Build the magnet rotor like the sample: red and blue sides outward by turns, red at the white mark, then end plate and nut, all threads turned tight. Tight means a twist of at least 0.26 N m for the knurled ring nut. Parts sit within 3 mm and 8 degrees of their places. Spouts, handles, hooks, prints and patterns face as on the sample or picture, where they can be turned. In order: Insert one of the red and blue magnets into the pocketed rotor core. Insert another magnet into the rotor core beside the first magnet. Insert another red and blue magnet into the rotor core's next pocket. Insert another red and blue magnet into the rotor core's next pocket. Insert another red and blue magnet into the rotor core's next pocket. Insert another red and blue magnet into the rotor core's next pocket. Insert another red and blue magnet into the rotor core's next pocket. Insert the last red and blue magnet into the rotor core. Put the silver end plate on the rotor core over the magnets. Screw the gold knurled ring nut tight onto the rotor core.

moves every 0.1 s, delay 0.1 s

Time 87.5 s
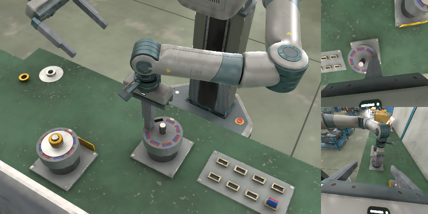C549 R453656446574551457447505415128e403675541 L493709412500600500413500550000e578649412

hold
hold
L501493501
L502480500500498500521
L505462499500493500500
L509448496500487500500e504471500
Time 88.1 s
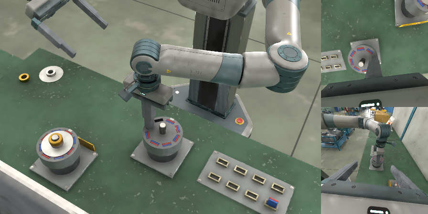C549 R453656445574551457447506415128e403675540 L493708412500600500413500550000e578648412

L519448491500482500500
L528456485500479500500
L538475478500477500500
L544493474500476500500
L548506472500476500500
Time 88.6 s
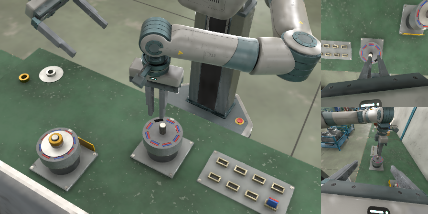C549 R453656446574551457447505415128e403675541 L500691407500600500404500528021e584638411

L549512472500476500500
L549513472500476500500e542509499
L549514472500475500500e543507501
L549514472500475500500
L550515472500476500500
